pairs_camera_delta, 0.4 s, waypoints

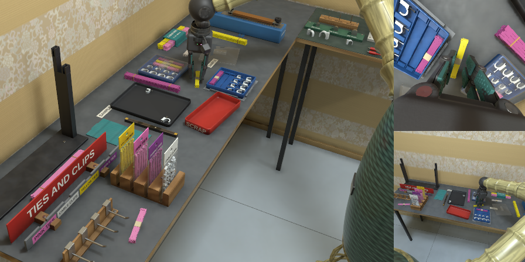R 1 -204 1608, -7 79 60, -100 -7 -2, 24. Base. Camera 841, 8 -79 -60

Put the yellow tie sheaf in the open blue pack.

position x=+2 y=+11 z=+9 rotation rx=-0.1 ry=+0.4 rz=+0.4 | base forward=+0 left=+0 turn_left=+0.0
